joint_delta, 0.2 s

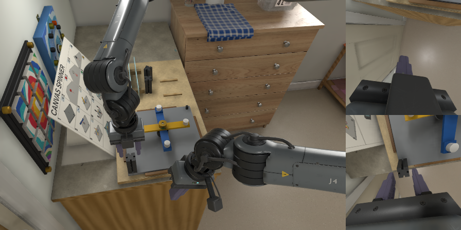R joints 55 -10 -101 49 -63 -23 57, 400 83 945, 1 0 -100, -100 0 -1, 42. L joints -26 40 -26 115 -7 -56 -37, 294 251 966, 37 -1 -93, -93 0 -37, 0. Torso joints 785. Base. Camera 373 506 1572, -16 -65 -74, -98 19 4

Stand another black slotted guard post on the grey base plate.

R520554525607455475551500 L500500500500500500500500 B500500500
